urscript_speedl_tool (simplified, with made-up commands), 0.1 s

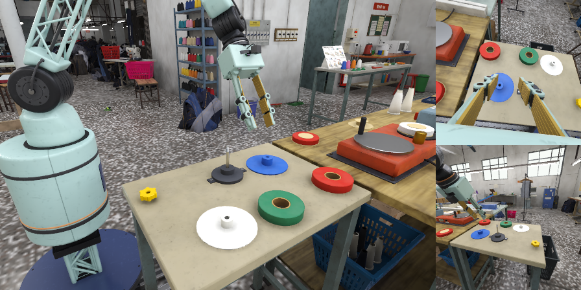R 130 246 747, 28 82 -50, -84 -4 -54, 62. Camera 402, 0 40 92, 100 0 0

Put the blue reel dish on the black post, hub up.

speedl(in_tool([-0.071, -0.035, 0.142, 0.24, -0.18, -0.30]), a=5)
rq_move(165)
